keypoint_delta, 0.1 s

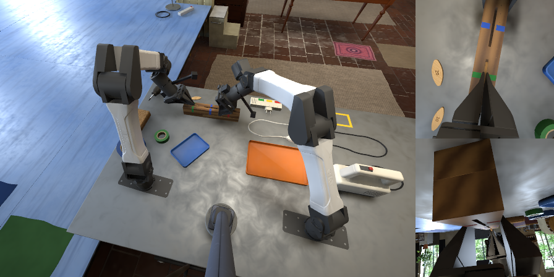R 62 593 541, -69 72 12, -17 1 -99, 40. L -70 568 565, 51 86 -4, -18 6 -98, 3. Camera 632, 0 84 55, 100 0 0

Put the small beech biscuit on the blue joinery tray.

R499500500497500491501500511 L500488502497501503496502494
